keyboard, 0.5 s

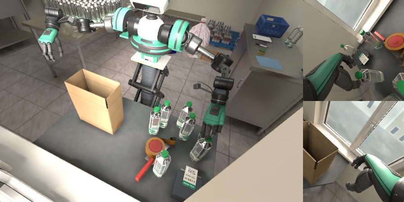R -479 431 712, 6 99 -16, -17 -15 -97, 54, tips 15 12 124, 24 82 125, 6 81 125, -10 40 66, -21 39 60. L 298 536 353, 22 97 -13, 53 -1 85, 48, tips 15 -15 125, 24 -79 125, 6 -79 125, -10 -40 66, -21 -39 60. Base. Camera 792, 6 72 70, 100 -8 0

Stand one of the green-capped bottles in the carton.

L> d10 f36 s10 e1 x40 thumb 1 -14 -3 index 0 10 -1 middle 0 10 -1 ring 0 0 -1 little 0 0 -2
